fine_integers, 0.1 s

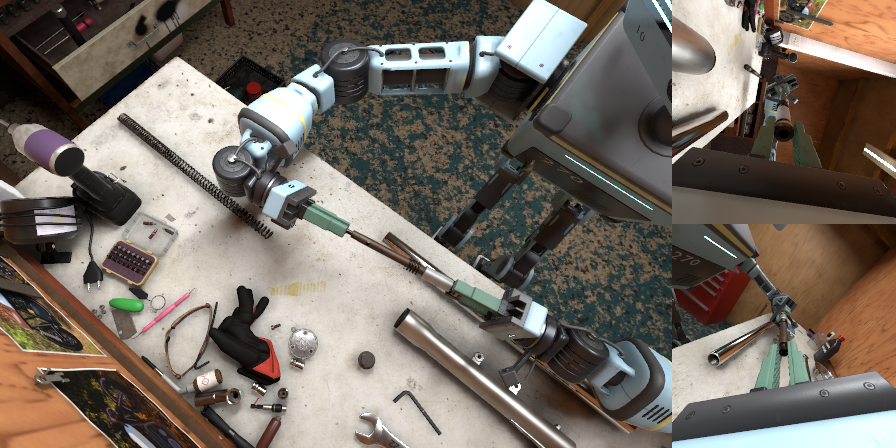R 540 -323 160, -17 98 -2, 60 12 79, 12. L 503 -108 152, 17 -98 5, -1 5 100, 25. Camera 742 -214 779, -31 -18 -94, -61 79 5
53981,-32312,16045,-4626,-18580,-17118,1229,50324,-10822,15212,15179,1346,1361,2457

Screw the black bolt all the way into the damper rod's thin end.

53891,-32345,16044,-8230,-15864,-13900,0,50271,-10838,15293,15114,1328,1360,0
